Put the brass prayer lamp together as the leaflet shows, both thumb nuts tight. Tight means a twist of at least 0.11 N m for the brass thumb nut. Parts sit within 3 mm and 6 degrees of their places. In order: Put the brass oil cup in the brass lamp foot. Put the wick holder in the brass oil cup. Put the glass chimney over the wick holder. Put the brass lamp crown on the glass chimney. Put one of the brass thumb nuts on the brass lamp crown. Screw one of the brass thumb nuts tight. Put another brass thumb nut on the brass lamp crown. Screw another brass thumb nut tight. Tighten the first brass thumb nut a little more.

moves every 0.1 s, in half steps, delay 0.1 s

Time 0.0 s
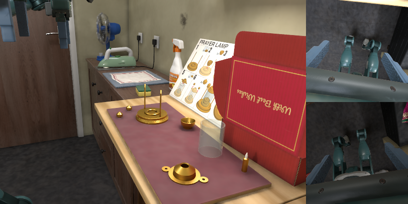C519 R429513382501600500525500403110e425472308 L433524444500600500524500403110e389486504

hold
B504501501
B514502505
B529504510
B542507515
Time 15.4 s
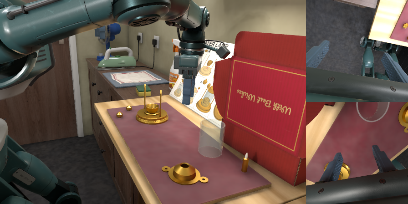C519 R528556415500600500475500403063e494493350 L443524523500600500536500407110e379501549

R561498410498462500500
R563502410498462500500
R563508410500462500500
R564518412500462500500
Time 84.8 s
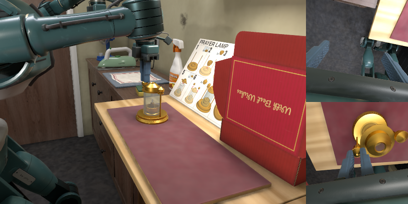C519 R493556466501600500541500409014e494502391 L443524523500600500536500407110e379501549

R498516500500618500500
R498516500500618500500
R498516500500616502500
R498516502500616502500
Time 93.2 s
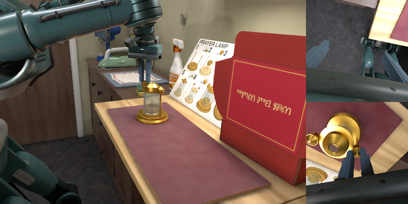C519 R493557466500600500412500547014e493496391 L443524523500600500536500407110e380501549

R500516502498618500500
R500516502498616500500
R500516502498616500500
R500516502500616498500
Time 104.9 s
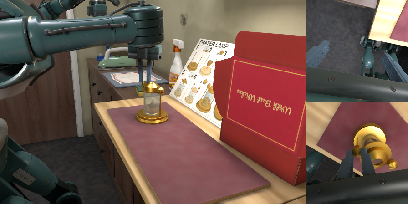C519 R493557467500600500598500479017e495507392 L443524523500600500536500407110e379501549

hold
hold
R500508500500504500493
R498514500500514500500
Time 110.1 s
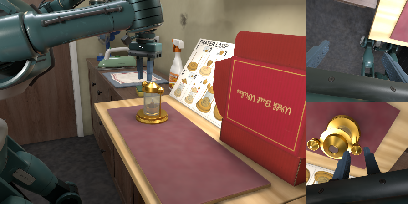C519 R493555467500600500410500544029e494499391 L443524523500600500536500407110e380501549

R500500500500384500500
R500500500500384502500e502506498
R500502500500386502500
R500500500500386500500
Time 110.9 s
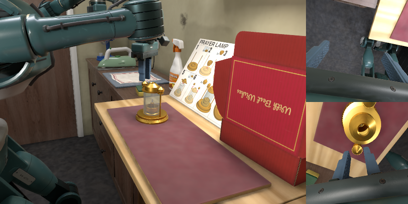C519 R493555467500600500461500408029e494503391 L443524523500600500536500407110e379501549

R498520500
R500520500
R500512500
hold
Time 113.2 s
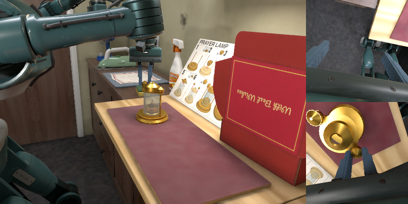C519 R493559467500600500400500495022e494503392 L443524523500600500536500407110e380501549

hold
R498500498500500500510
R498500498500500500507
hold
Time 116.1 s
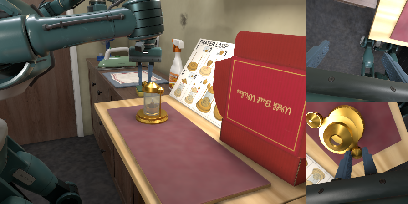C519 R493559467500600500400500497022e494503392 L443524523500600500536500407110e380501549

R498500500500500500510
R498500500500500500506
hold
hold
R502500500500494500500
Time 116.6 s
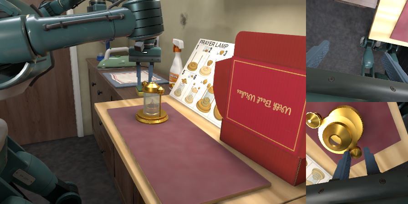C519 R493559467500600500400500497028e494503392 L443524523500600500536500407110e380501549

R500500500502462500500
R500500500502426500500
R500500500500408500500
R500500500500404500500
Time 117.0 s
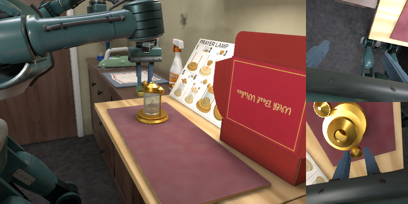C519 R493559467500600500408500462028e494504391 L443524523500600500536500407110e380501549

R500500500500404502500
R500500500500410502500
R502500500500442500500
hold
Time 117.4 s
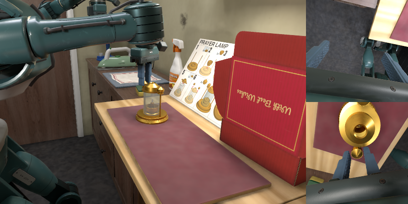C519 R493559467500600500449500414028e495505391 L443524523500600500536500407110e380501549

R500500500
R500500500500500500500
hold
hold
R500500500500500500488
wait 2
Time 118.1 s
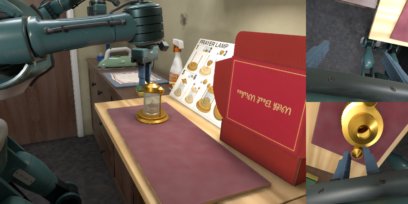C519 R493559467500600500453500412023e495506392 L443524523500600500536500407110e380501549

hold
R500500500500504500500
R500500500500516500500
R500500500500532500500
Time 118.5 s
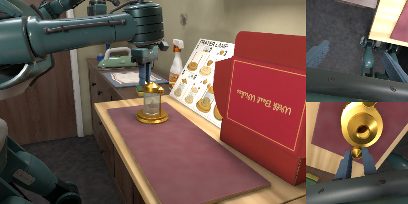C519 R493559467500600500451500413022e495506392 L443524523500600500536500407110e380501549

R500500500500560500500
R500500500500584500500e498486502
R500500500500596500500
R500500500500594498504
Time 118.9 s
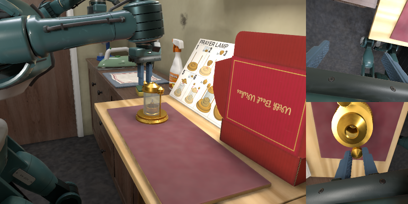C519 R493559467500600500417500444023e495504391 L443524523500600500536500407110e380501549

R500500500498582500500
R500500500498566500500
R500500500500540500500
hold
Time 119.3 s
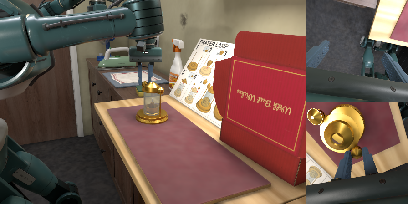C519 R493559467500600500400500494023e494503392 L443524523500600500536500407110e379501549

hold
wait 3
R498500498500500500510
R498500500500500500506
hold
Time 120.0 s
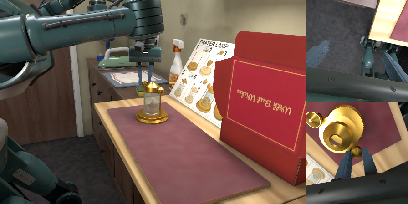C519 R493559467500600500400500497022e494503391 L443524523500600500536500407110e379501549

R500500500
R500490500500496500500
R502472500500490500500
R505460495500474500500
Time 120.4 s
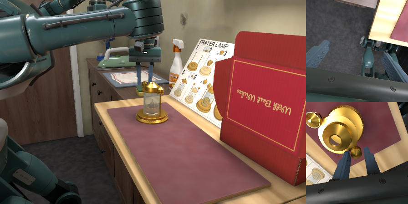C519 R493559467500600500400500496028e494502391 L443524523500600500536500407110e379501549

R512462484500452500500
R522476472500440500500
R531490461500434502500
R535498452500434502500
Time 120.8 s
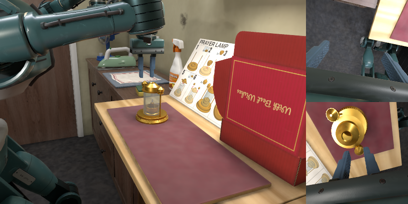C519 R495552464500600500406500466028e495500388 L443524523500600500536500407110e379501549

R537500450500434500500
R535502452500434500500
R536502454500436500500
R529512461500438500500
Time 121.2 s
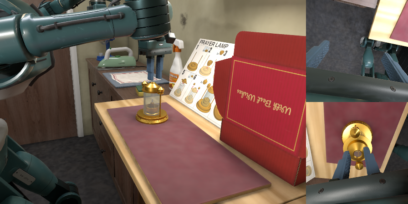C519 R503551454500600500432500427028e497502379 L443524523500600500536500407110e379501549

R518526475500444500500
R506536489500458500500
R502536498500480500500
R500526500
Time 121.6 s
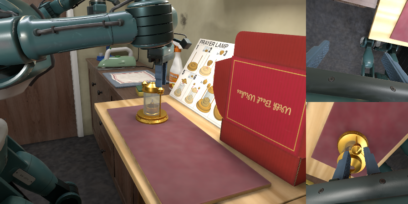C519 R507556448500600500466500406028e499505373 L443524523500600500536500407110e379501549

R500512500500500500500
hold
R500500500
hold
R502500500500500500488
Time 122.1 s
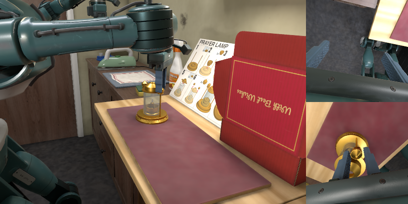C519 R507559448500600500468500405028e499507373 L443524523500600500536500407110e379501549

hold
R500500500
hold
R500500498500510500500
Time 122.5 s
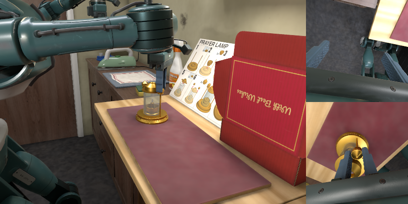C519 R507559448500600500468500405022e499507373 L443524523500600500536500407110e379501549

R500500498500526500500
R500500498498552500500
R500500500498582500500
R500500500498602500500e498488500
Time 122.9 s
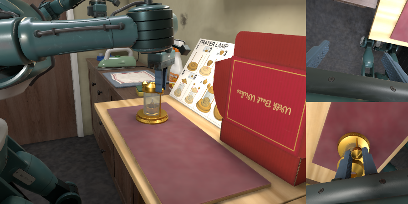C519 R507559448500600500451500413022e499507373 L443524523500600500536500407110e379501549

R500500500500608500500
R500500500500600500500
R500500500498586500500
R500500500498560500500
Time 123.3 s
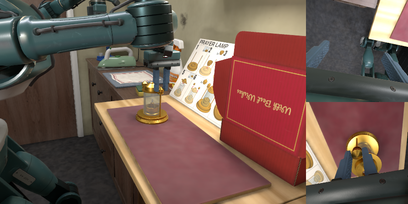C519 R507559448500600501405500468022e498505373 L443524523500600500536500407110e380501549

R500500500500528500500
hold
hold
R500500500500500500510
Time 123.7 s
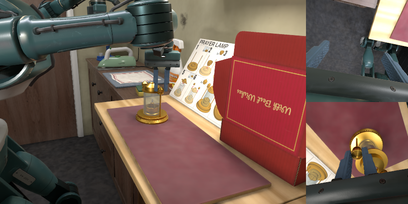C519 R507559448500600500400500494022e498505373 L443524523500600500536500407110e380501549

R500500500500500500507
hold
hold
R500500500500494500500
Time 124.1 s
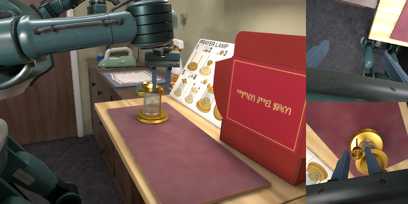C519 R507559448500600500400500495032e498505373 L443524523500600500536500407110e380501549

R500500500500464500500
R500500500500434500500
R500500500500416500500
R500500500500420500500
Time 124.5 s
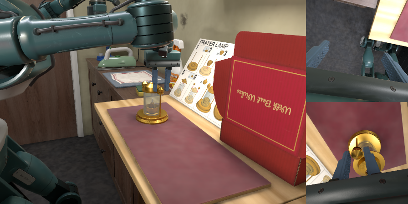C519 R507559448500600500404500471029e499505373 L443524523500600500536500407110e380501549

R500500500500448500500
hold
hold
hold
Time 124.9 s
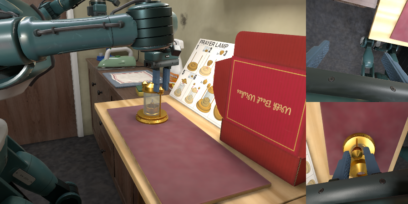C519 R507559448500600500423500436029e499506373 L443524523500600500536500407110e380501549

R500500500500500500488
hold
hold
hold
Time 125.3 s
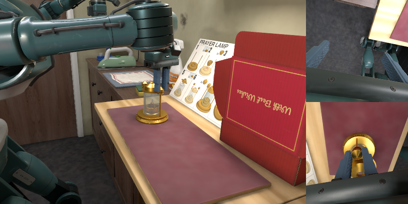C519 R507559448500600500423500436022e499506373 L443524523500600500536500407110e380501549

R500500500500508500500
R500500500500522500500
R500500500500540500500
R500500500500560500500
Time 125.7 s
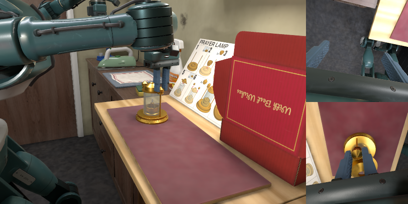C519 R507559448500600500417500445022e499506373 L443524523500600500536500407110e380501549

R500500500500570500500e499492496
R500500500500570500500
R500500500500552500500
R500500498500526500500
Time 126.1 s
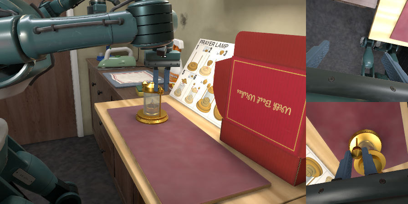C519 R507559448500600500401500488022e499505373 L443524523500600500536500407110e379501549

hold
hold
R500500500498500500510
R500500500498500500506
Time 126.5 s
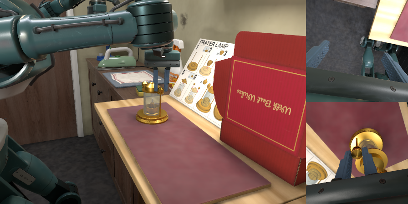C519 R507559448500600501400500494023e499505373 L443524523500600500536500407110e379501549

R500500500
hold
R500496500
R500476500
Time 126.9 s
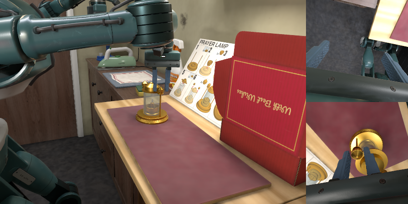C519 R507559448500600500400500494028e499505373 L443524523500600500536500407110e379501549

R498454500
R487430496
R470420488502500500500
R448426479
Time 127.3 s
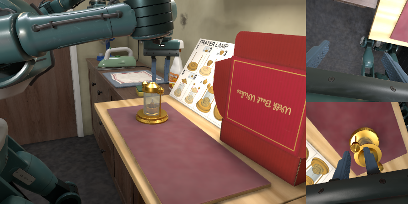C519 R505548447500600500400500494028e498501373 L443524523500600500536500407110e379501549

R431446472e492464473
R438462475
R455476481
R474488490
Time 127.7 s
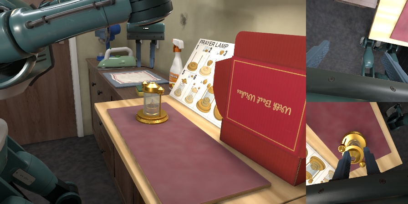C519 R493538442500600501400501494028e496493368 L443524523500600500536500407110e379501549

hold
hold
hold
hold
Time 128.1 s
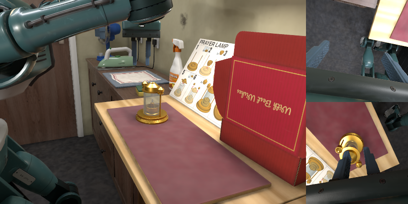C519 R491537441500600501400500494028e496492367 L443524523500600500536500407110e379501549

hold
hold
hold
hold
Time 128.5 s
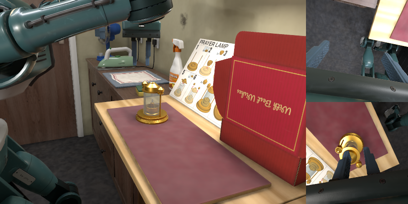C519 R491537441500600501400500494028e496492367 L443524523500600500536500407110e379501549

hold
hold
hold
hold
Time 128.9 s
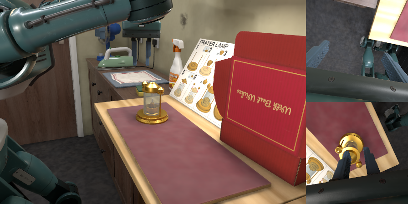C519 R491537441500600501400500494028e496493367 L443524523500600500536500407110e379501549

done
